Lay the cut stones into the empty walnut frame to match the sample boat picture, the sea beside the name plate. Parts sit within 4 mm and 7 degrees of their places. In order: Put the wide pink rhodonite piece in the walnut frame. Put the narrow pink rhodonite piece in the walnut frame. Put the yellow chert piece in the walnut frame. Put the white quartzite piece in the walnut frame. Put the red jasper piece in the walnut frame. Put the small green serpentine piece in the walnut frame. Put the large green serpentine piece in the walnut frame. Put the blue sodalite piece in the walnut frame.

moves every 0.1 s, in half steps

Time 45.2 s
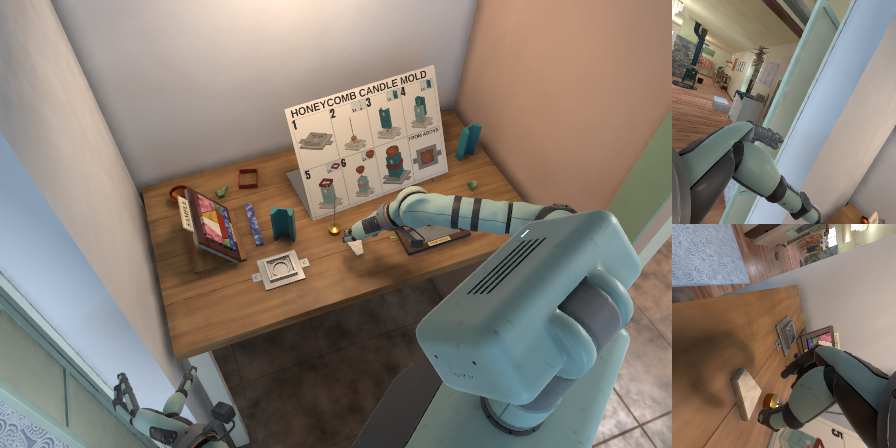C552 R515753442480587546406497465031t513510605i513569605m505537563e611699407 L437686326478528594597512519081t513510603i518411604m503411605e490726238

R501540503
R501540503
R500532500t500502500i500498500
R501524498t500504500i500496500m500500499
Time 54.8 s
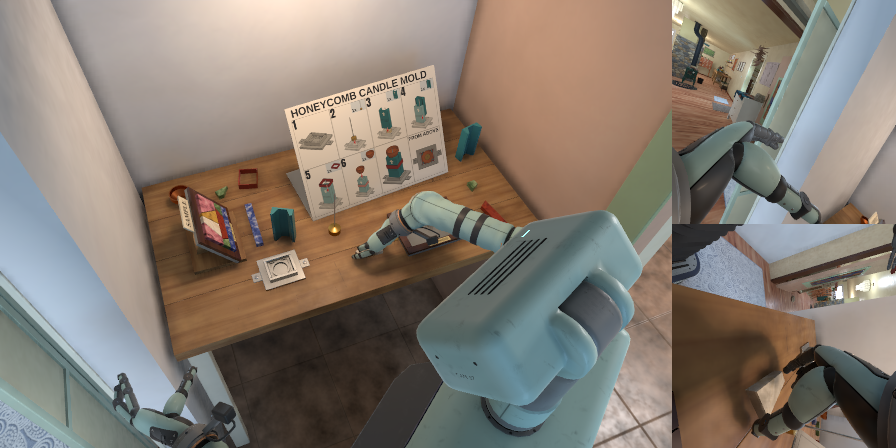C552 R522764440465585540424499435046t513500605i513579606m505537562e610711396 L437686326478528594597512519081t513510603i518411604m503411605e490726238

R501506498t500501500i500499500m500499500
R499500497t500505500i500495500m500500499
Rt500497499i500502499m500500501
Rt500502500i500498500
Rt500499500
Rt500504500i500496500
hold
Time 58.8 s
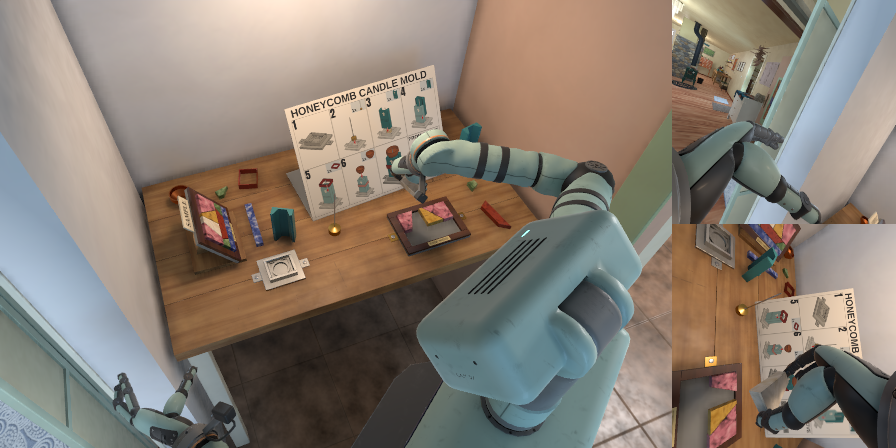C552 R546720456538590522423518561034t513507605i512569605m505538553e619677414 L437686326478528594597512519081t513510603i518411604m503411605e490726238

R541534500516550504500
R539548499520548502500
R534570500521544500500t499514499
R527592501519538499500
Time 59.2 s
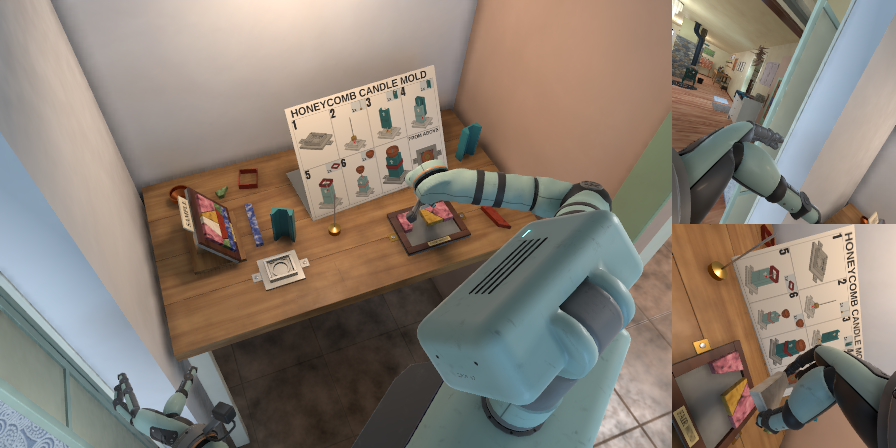C552 R556734457544588519453504588034t513507605i512569605m505538553e620686410 L437686326478528594597512519081t513510603i518411604m503411605e490726238

R517598498515530497500
R508588498510518499500
R504572497505508498500
R499554497503504499500
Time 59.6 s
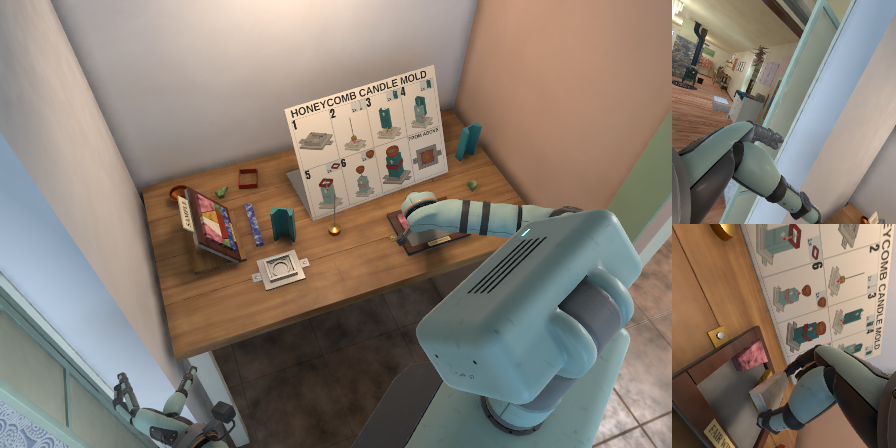C552 R558753457547586519464499593034t512507605i512569605m505538553e616698405 L437686326478528594597512519081t513510603i518411604m503411605e490726238

R499534497
hold
hold
R499496497
hold
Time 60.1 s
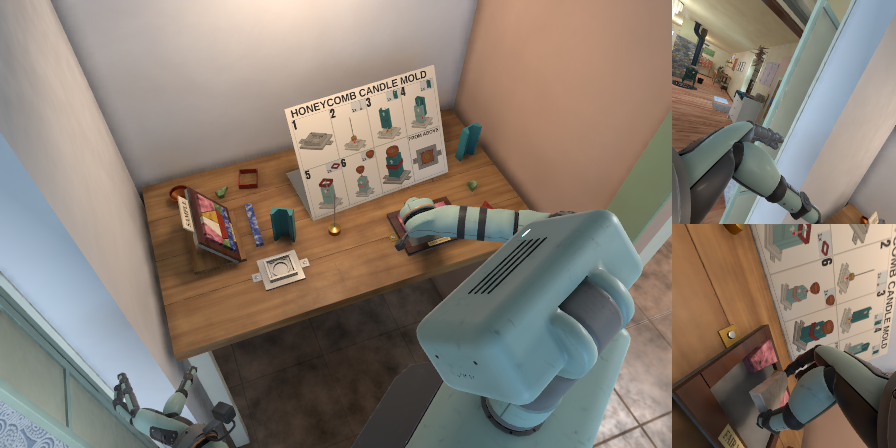C552 R558756457547586519465499594034t512507605i512569605m505538553e615700404 L437686326478528594597512519081t513510603i518411604m503411605e490726238

R499502497
R500514496501498498500
R502520496
R501518498t501514499e496502503
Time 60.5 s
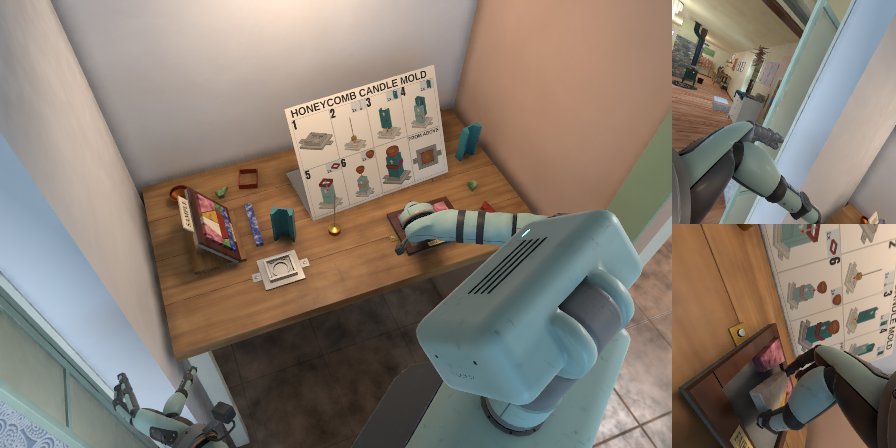C552 R558760457548586519464499593034t512507605i512569605m505538553e614701403 L437686326478528594597512519081t513510603i518411604m503411605e490726238

R501514498502500501500e496500503
R503512499
R503506499t501507500i501493500
Rt499500500i500500501
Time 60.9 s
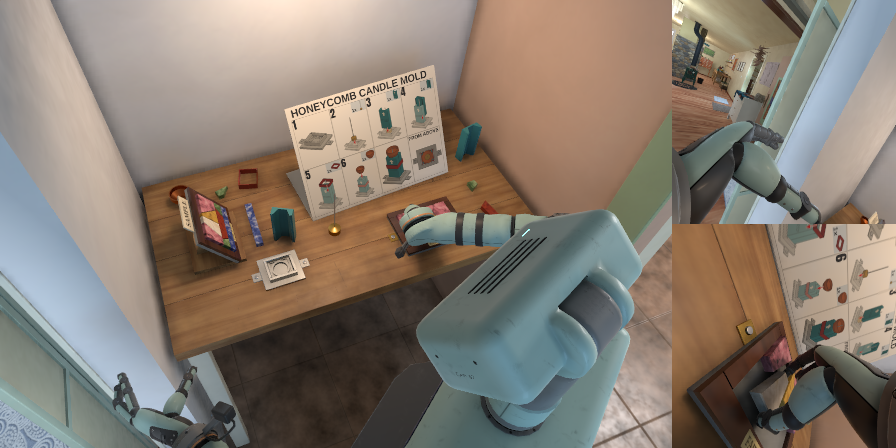C552 R559763457547586520464498593035t513507605i513570605m505538553e613701403 L437686326478528594597512519081t513510603i518411604m503411605e490726238

Rt500499500i500501500
Rt500498500i500501500
Rt500498500i500501499
Rt500497500i500502500
Rt500497500i500503500
Rt500498500i500504500m500500501
Rm500499504
Rm500500505
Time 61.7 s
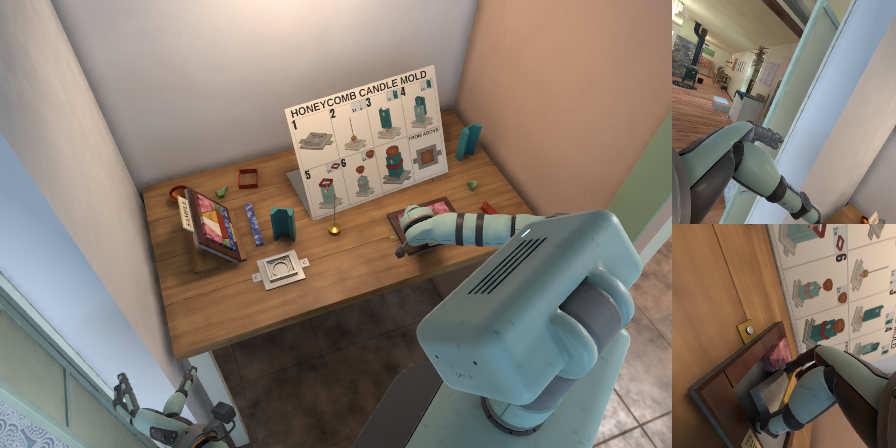C552 R559763457547586520464498593042t512502605i512575605m505538554e614701403 L437686326478528594597512519081t513510603i518411604m503411605e490726238

R499494497508500502500m500500505
R497488494519500506500m500500505
R495484493525500509500m500499504
R496486491520500509500m500499504
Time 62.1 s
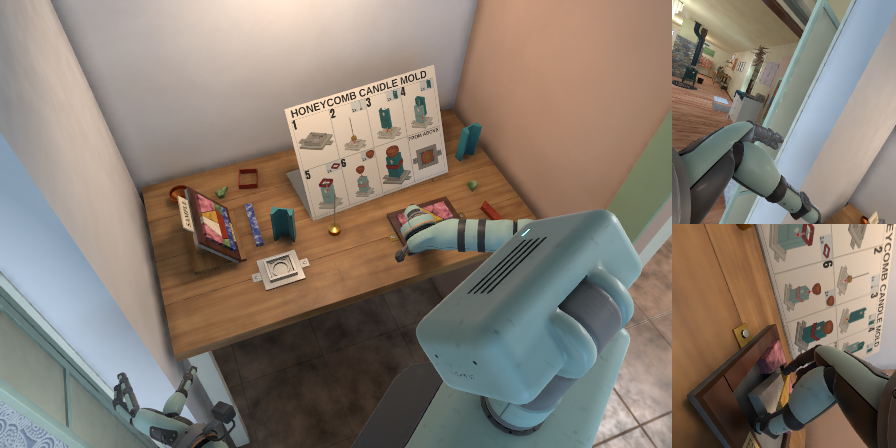C552 R558761457544585530464486592042t512502605i512576605m505537560e615703401 L437686326478528594597512519081t513510603i518411604m503411605e490726238

R494490499513500505500
R493494512
R492498523
R490500526502500501500
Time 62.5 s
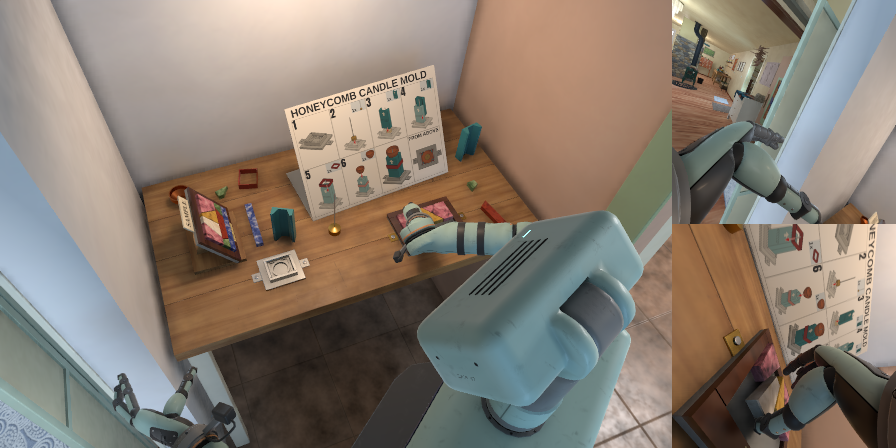C552 R556760459542584534465480591042t512502605i512576605m505536562e614703401 L437686326478528594597512519081t513510603i518411604m503411605e490726238

R491498525
R494496519
R497496510
hold
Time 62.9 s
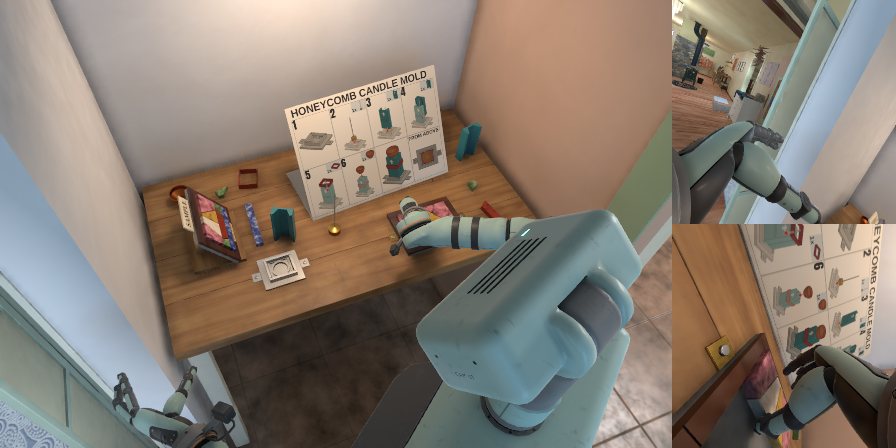C552 R555761464542584535465480591042t512502605i512576605m505536562e611703403 L437686326478528594597512519081t513510603i518411604m503411605e490726238

R499492497
R503486495
R503474495
R502464496e510486508
